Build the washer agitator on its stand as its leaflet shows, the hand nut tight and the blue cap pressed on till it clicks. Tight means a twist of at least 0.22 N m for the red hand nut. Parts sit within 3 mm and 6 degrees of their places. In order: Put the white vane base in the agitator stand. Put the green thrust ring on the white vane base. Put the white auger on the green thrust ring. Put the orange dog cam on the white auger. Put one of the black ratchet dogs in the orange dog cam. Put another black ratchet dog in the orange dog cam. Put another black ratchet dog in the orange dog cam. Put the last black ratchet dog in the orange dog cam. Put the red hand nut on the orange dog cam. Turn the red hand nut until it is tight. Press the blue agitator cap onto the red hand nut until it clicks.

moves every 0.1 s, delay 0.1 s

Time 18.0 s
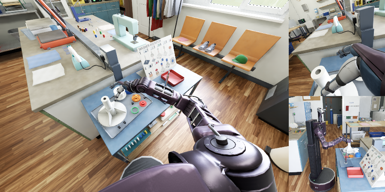C552 R453608340425557467459500591081t513489603i520589604m505590605r492533556l482533550e556599308 E478551

hold
R499499499
hold
R498499498
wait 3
R505498497t500505501i500492501m500495500
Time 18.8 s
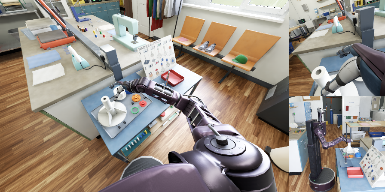C552 R453608340425557467459500591081t513489603i520589604m505590605r492533556l482533550e556599308 E478551

R510496496500501500500
R509497496t500505501m500495500
Rt500504500m500495500
Rt500512502i500495501m500495501r500501499l500500499
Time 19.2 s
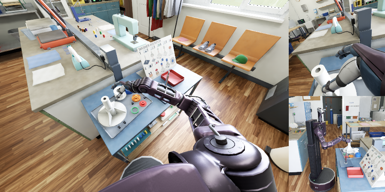C552 R456607339425557467460500592075t513495604i520581605m505584605r492533556l482533550e558599307 E478551

Rt500502500i501500500m500498500r500501500l501500500
Ri500501500
R494504497
R484512492
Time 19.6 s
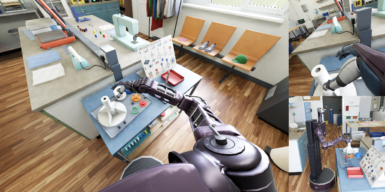C552 R455607339425557467460500592069t513499605i520580606m505581605r492534556l483533550e559599307 E478551

R476519488
R472522487
R475520488
R480516491
